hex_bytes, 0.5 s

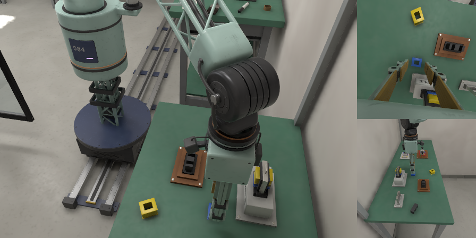R 99 609 344, 0 100 0, 16 0 99, 61. Camera 676, 1 70 71, 100 -1 0

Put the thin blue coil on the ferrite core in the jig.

7FF8029387FB7E481DA72
